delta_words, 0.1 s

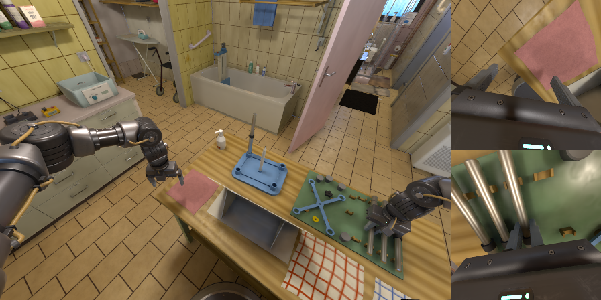R 590 707 254, 0 100 -1, -81 0 58, 16. L -252 623 419, 0 100 0, 100 0 5, 110. Base. Camera 731, 0 71 71, 100 0 0

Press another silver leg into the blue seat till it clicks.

R up 3 tipaway 0 close 16 L right 0
